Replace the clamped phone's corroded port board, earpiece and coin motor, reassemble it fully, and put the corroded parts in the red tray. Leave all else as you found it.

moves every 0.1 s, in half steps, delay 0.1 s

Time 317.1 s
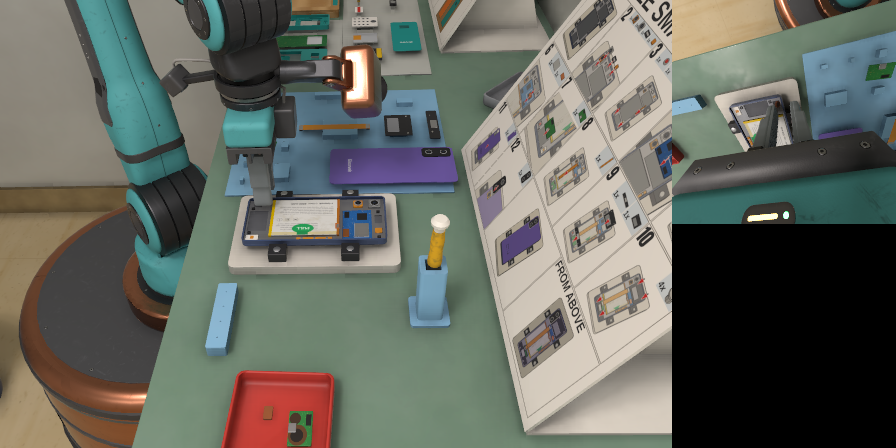C542 R475617396500600499502501600019

R499496506
hold
R500496507
R499498506
R499498506
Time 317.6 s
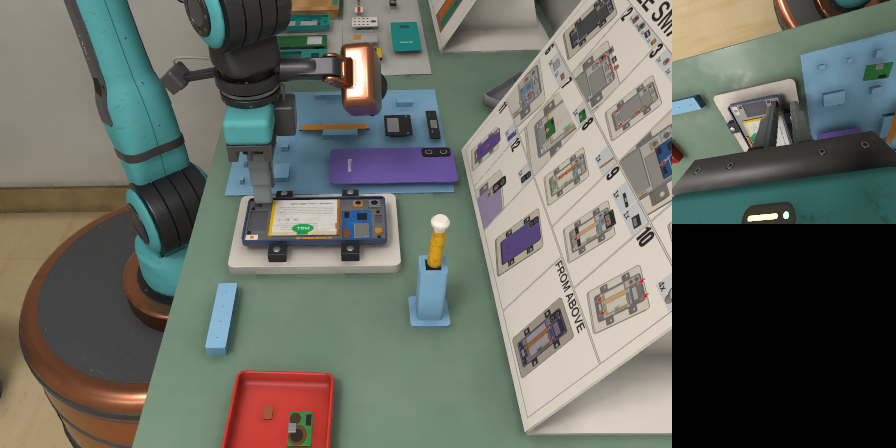C542 R475617396500600500502500600019

R497498508
R499498509
hold
R499498506
hold
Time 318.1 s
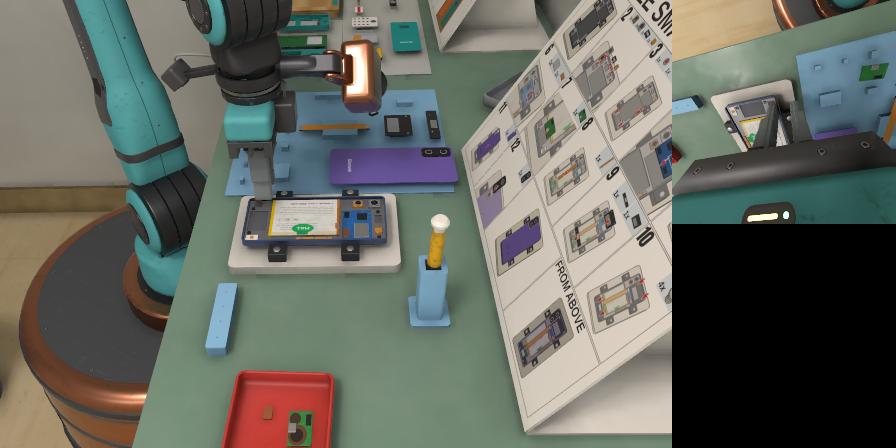C542 R475616398500600500502500600019

R498500503
hold
hold
hold
hold
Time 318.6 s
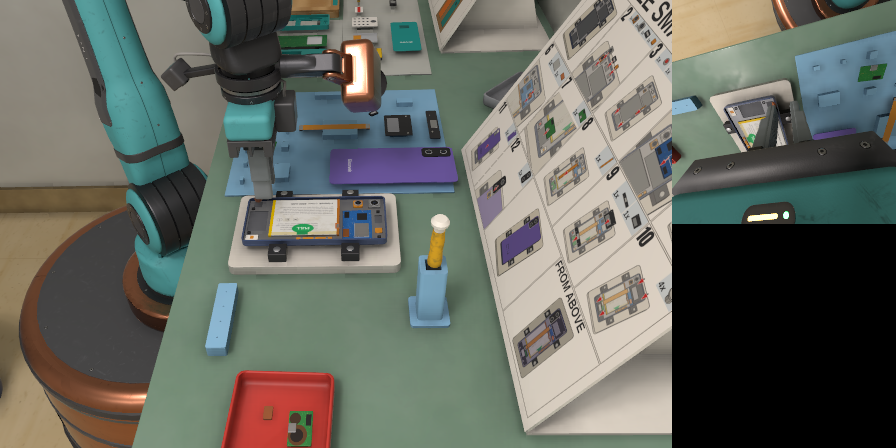C542 R475617398500600500502500600019

hold
R499496502
R499494502
R499490502
R497488498
